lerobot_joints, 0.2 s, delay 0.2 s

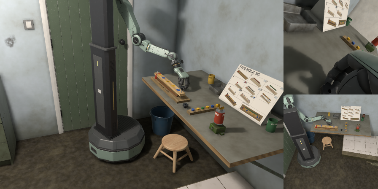R joints 72 21 59 -22 -46 36, 238 -614 31, 0 -2 -100, -14 -99 2, 31, tips 19 29 148, 30 80 150, 7 79 149, -13 49 72. Torso joints 828. Base. Camera -1307 -1752 854, 62 66 -43, 73 -68 2
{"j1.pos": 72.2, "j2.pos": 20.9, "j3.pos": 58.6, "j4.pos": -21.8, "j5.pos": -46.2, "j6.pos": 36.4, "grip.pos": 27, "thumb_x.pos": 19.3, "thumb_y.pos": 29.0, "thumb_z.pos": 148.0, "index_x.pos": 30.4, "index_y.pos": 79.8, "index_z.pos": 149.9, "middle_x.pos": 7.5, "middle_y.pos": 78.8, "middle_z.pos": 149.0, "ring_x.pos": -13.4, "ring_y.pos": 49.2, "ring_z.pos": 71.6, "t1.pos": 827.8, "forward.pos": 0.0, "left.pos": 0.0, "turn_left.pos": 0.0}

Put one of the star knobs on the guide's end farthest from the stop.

{"j1.pos": 72.1, "j2.pos": 17.6, "j3.pos": 71.8, "j4.pos": -16.4, "j5.pos": -54.2, "j6.pos": 27.4, "grip.pos": 14, "thumb_x.pos": 21.5, "thumb_y.pos": 50.4, "thumb_z.pos": 142.2, "index_x.pos": 28.8, "index_y.pos": 67.6, "index_z.pos": 146.8, "middle_x.pos": 7.3, "middle_y.pos": 70.0, "middle_z.pos": 145.4, "ring_x.pos": -13.4, "ring_y.pos": 50.4, "ring_z.pos": 67.6, "t1.pos": 827.8, "forward.pos": 0.0, "left.pos": 0.0, "turn_left.pos": 0.0}
